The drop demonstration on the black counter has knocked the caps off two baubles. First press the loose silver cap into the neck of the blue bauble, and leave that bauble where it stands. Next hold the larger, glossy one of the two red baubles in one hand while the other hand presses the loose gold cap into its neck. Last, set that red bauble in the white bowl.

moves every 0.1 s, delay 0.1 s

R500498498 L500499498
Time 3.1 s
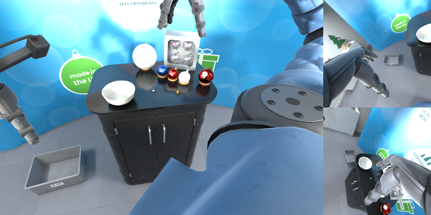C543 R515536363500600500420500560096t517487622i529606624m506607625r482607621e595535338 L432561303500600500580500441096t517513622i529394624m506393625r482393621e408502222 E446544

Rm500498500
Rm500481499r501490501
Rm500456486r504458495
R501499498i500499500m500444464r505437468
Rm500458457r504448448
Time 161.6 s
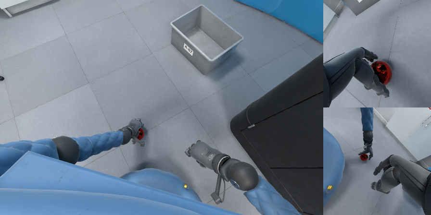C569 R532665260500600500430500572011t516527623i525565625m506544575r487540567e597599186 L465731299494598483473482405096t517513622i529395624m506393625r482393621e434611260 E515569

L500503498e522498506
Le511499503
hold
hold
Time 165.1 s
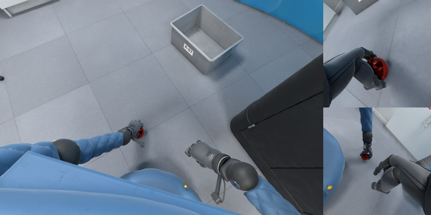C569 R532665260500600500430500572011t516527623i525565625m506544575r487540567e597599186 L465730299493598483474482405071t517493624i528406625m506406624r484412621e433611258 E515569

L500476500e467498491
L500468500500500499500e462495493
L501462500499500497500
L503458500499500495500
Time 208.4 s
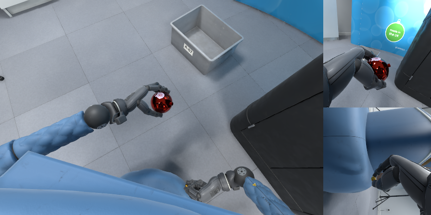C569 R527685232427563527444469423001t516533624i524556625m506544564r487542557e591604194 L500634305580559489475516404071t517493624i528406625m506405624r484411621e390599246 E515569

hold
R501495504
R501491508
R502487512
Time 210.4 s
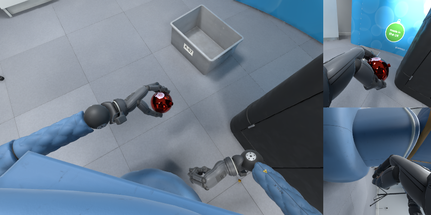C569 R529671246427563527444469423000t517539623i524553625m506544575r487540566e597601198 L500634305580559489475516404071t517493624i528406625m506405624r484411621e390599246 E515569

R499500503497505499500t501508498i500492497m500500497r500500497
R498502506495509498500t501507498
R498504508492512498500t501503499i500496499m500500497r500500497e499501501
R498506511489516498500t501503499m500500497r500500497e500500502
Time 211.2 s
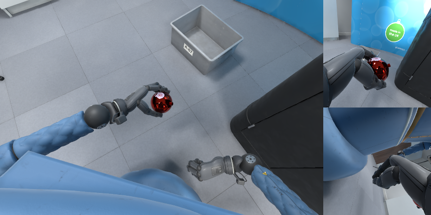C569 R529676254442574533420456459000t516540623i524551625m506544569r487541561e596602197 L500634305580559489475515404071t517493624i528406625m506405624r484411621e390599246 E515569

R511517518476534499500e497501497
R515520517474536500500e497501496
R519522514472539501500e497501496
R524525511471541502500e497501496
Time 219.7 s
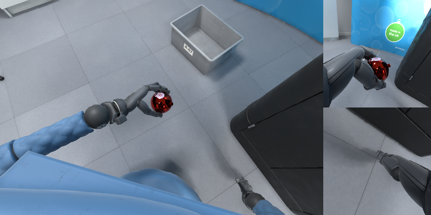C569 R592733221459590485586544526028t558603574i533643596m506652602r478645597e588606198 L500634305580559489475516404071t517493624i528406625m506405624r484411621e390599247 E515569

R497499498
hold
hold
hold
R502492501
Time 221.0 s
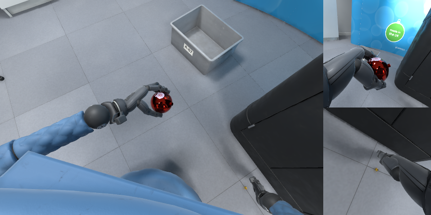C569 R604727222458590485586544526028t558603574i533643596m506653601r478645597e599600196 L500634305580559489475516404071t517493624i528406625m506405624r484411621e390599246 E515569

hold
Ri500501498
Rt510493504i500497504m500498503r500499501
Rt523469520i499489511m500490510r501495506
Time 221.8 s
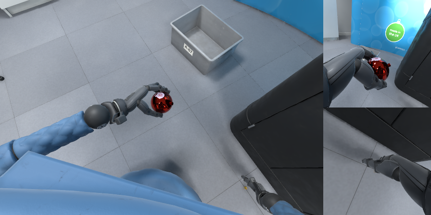C569 R604727222458590485586544526060t575549610i531621616m506629619r480630610e599600196 L500634305580559489475516404071t519493624i528406625m506405625r484411621e390599246 E515569

Ri499495502m500490501r501488505
Rm500496501r501491503
R500500500t492494498
R502507499
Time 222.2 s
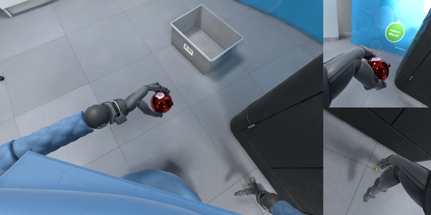C569 R604727222458590485586544526096t523491623i529607623m506607624r482610620e599600196 L500634305580559489475516404071t517493624i528406625m506405625r484411621e390599246 E515569

R505513499r500499500
R503510500
R500504500
R498502499
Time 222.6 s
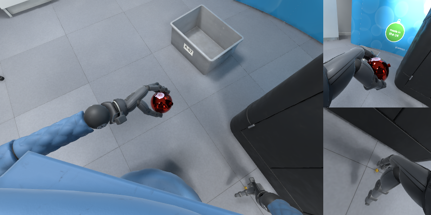C569 R606731222458590485586544526096t517487622i529606623m506607625r482607621e594604202 L500634305580559489475515404071t517493624i528406625m506405625r484411621e390598246 E515569

R498502499
R494501498
R489499497
R486499496m500499500
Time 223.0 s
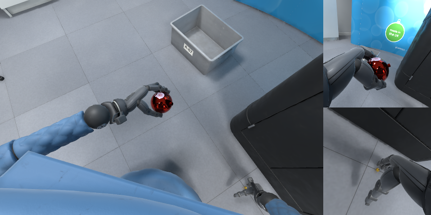C569 R605733221459590485586544526096t517487622i529606623m506608624r482607621e591605203 L500634305580559489475516404071t517493624i528406625m506405625r484411621e390598246 E515569

R485499496
R484499495m500497500
R486499496m500497501
R487499496
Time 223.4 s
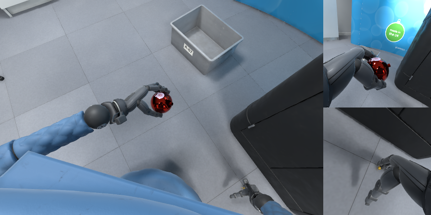C569 R599733220459590485586544526096t517487622i529606623m506608624r482607621e590605199 L500634305580559489475515404071t517493624i528406625m506405625r484411621e390599246 E515569

R487498496m500498501
R486499495
R488499496m500499500e499500498
R487498497m500501500
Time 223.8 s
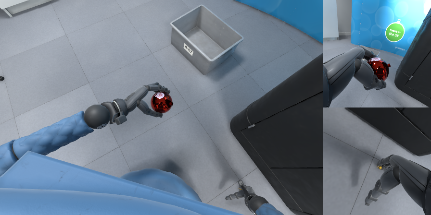C569 R594733218459590485586544526096t517487622i529606623m506606625r482607621e589605195 L500634305580559489475516404071t517493624i528406625m506405625r484411621e390599247 E515569

R488498497
R488499496
R489499497
R488499496
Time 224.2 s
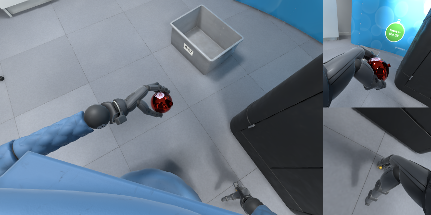C569 R589733217459590485586544526096t517487622i529606623m506608625r482607621e588605193 L500634305580559489475516404071t517493624i528406625m506405625r484411621e390599247 E515569

R487499496m500499500
R487499496
R488499497
R491499497m500499500
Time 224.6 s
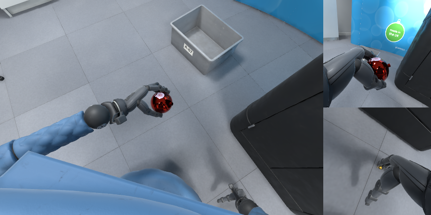C569 R583733216458590485586544526096t517487622i529606623m506608624r482607621e585606191 L500634305580559489475516404071t517493624i528406625m506405625r484411621e390599247 E515569

R494499498
R497499499
hold
hold
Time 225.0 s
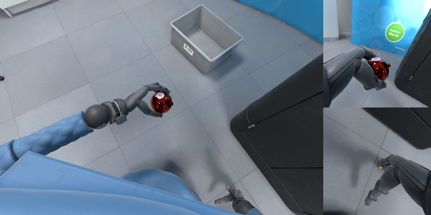C569 R580733215458590485586544526096t517487622i529606623m506607624r482607621e584606190 L500634305580559489475516404071t517493624i528406625m506405625r484411621e390599247 E515569

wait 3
R501499500
Rm500501500
hold
hold
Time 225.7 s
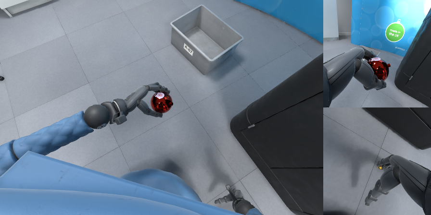C569 R580733215458590485586544526096t517487622i529606623m506606624r482607621e584606190 L500634305580559489475516404071t517493624i528406625m506405625r484411621e390599247 E515569

hold
hold
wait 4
Rm500502500
hold
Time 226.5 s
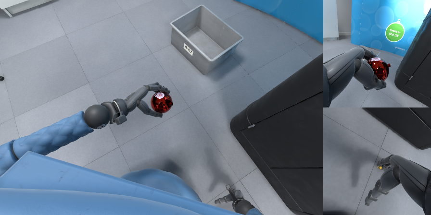C569 R581733215458590485586544526096t517487622i529606623m506607625r482607621e584606190 L500634305580559489475516404071t517493624i528406625m506405625r484411621e390599247 E515569

hold
hold
hold
hold
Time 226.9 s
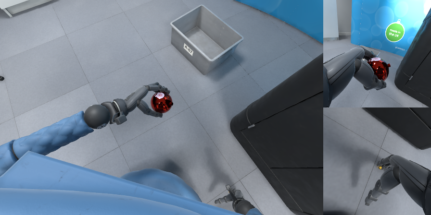C569 R581733215458590485586544526096t517487622i529606623m506607625r482607621e584606190 L500634305580559489475516404071t517493624i528406625m506405625r484411621e390599247 E515569

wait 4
Rm500503500
hold
hold
hold
Rm500503499
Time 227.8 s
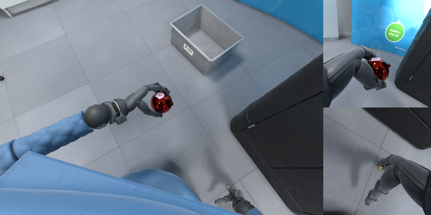C569 R581733215458590485586544526096t517487622i529606623m506607625r482607621e584606190 L500634305580559489475516404071t517493624i528406625m506405625r484411621e390599247 E515569

hold
hold
hold
hold
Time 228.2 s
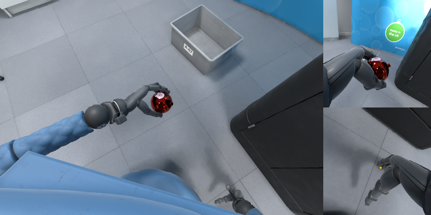C569 R580733215458590485586544526096t517487622i529606623m506607625r482607621e584606190 L500634305580559489475516404071t517493624i528406625m506405625r484411621e390599247 E515569

hold
hold
Rm500503499
hold
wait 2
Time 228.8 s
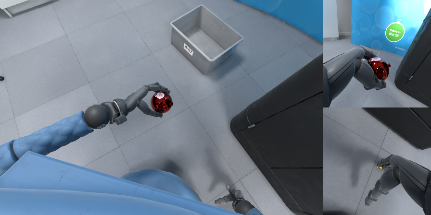C569 R581733215458590485586544526096t517487622i529606623m506608624r482607621e584606190 L500634305580559489475516404071t517493624i528406625m506405625r484411621e390599247 E515569

hold
Rm500502500
hold
hold
hold
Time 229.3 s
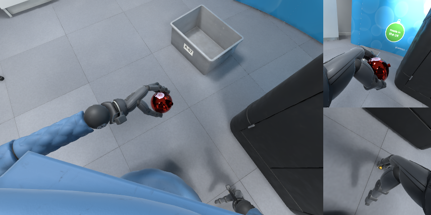C569 R581733215458590485586544526096t517487622i529606623m506608624r482607621e584606190 L500634305580559489475516404071t517493624i528406625m506405625r484411621e390599247 E515569

Re492502496 Lt502463493
Re486503493
Rm500501500e486503494
Re487503495
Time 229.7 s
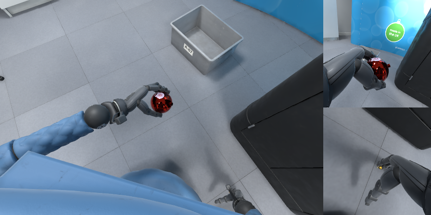C569 R581733215458590485586544526096t517487622i529606623m506608624r482607621e581606188 L500634305580559489475516404071t515493623i528407625m506405625r484411621e390599247 E515569

Re487503496
Re486503497
Re485503498
Re485503498 Lt506463493
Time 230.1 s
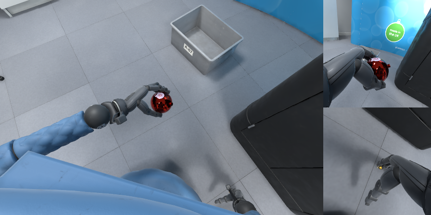C569 R581733215458590485586544526096t517487622i529606623m506608624r482607621e575607185 L500634305580559489475516404071t515493623i528407625m506405625r484411621e390599247 E515569

Rm500500501e486503499
Re486503501
Re486503502
Rm500499500e486503503
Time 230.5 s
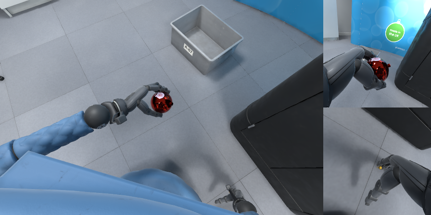C569 R581733215458590485586544526096t517487622i529606623m506608625r482607621e569608184 L500634305580559489475516404071t517493623i528406625m506405625r484411621e391599247 E515569

R498500500
R496500499
R493499499m500499500
R490499499
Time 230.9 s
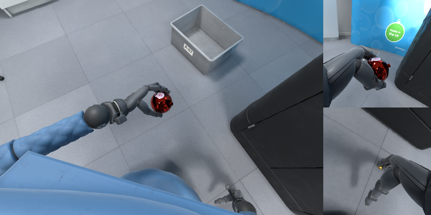C569 R580733215459590485586544526096t517487622i529606623m506608625r482607621e565609184 L500634305580559489475516404071t517493623i528406625m506405625r484411621e391599247 E515569

R490499499
R490499499
R489499499
R489499499
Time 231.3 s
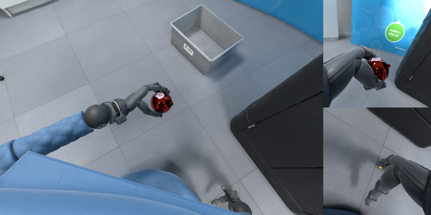C569 R575733214458590485586544526096t517487622i529606623m506607625r482607621e562609183 L500634305580559489475516404071t517493623i528406625m506405625r484411621e391599247 E515569

R489499499
R489499499
R489499498
R489499498
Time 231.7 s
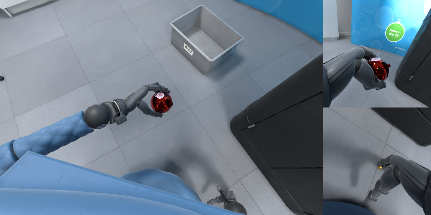C569 R570733214458590485586544526096t517487622i529606623m506607625r482607621e558609183 L500634305580559489475516404071t517493623i528406625m506405625r484411621e391599247 E515569

R491499499
R494499500
R496500500
hold
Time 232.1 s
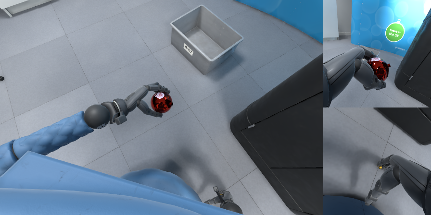C569 R567733213458590485586544526096t517487622i529606623m506607625r482607621e555609182 L500634305580559489475516404071t517493623i528406625m506405625r484411621e391599247 E515569

R499499500
hold
hold
hold
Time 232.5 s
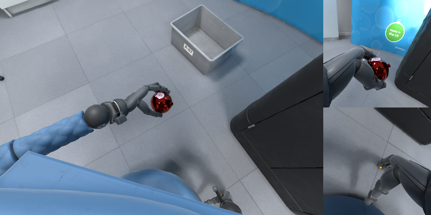C569 R567733213458590485586544526096t517487622i529606623m506607625r482607621e555609182 L500634305580559489475516404071t517493623i528406625m506405625r484411621e391599247 E515569

hold
Rm500499500
hold
hold
Ri500499501
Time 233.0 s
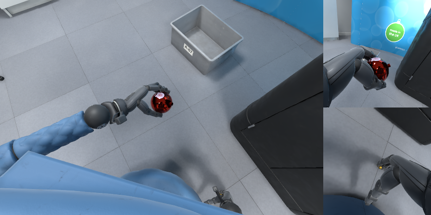C569 R567733213458590485586544526096t517487622i529606623m506607625r482607621e555609182 L500634305580559489475516404071t517493623i528406625m506405625r484411621e391599247 E515569

hold
Ri500499500
hold
R501499499
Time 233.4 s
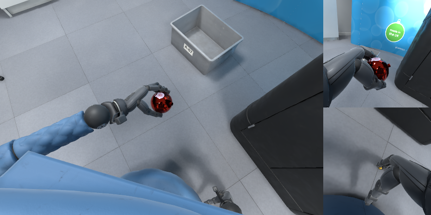C569 R567733213458590485586544526096t517487622i529603624m506607625r482607621e555609182 L500634305580559489475516404071t517493623i528406625m506405625r484411621e391599247 E515569

R503499499m500501500
R505498499
R507496499
R509492498
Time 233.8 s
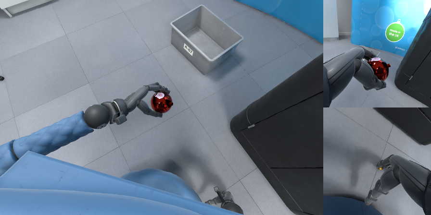C569 R568732213458590485586544526096t517487622i529602625m506607625r482607621e556609182 L500634305580559489475516404071t517493623i528406625m506405625r484411621e391599247 E515569

R509487498
R506486499
R503487499
R501492500
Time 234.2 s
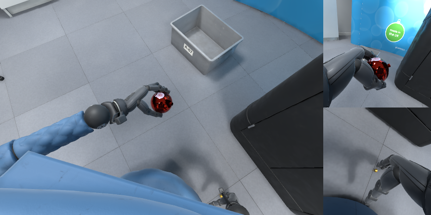C569 R571728213458590485586544526096t517487622i529602625m506607625r482607621e558606177 L500634305580559489475516404071t517493623i528406625m506405625r484411621e391599247 E515569

R500497500
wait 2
Rm500499500
Rm500489501r500495501 Lt506463493m499514499
Rm500461491r502472499
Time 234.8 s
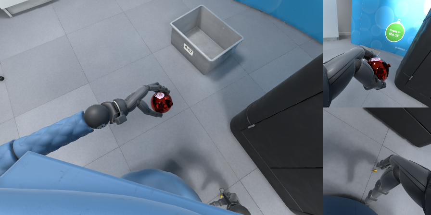C569 R572726212458590485586544526096t517487622i529602625m506607625r482607621e558606175 L500634305580559489475516404071t517493623i528406625m506405625r484411621e391599247 E515569

Rm500443469r505441478
Rm500452454r504441453
Rm500476460r502465448
hold
